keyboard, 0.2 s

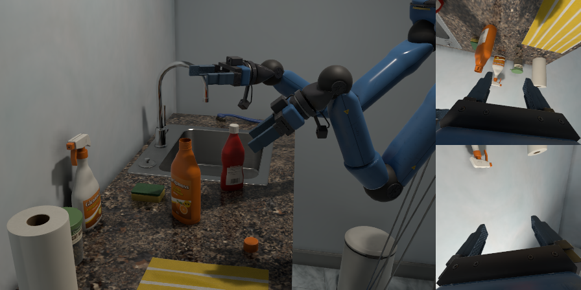R -37 255 1117, -88 -7 -47, 48 0 -88, 94. L 97 370 946, -75 66 8, -10 0 -99, 66. Camera 681, 1 38 93, 100 -2 0

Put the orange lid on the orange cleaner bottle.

R> d1 f19 w1 L> f19
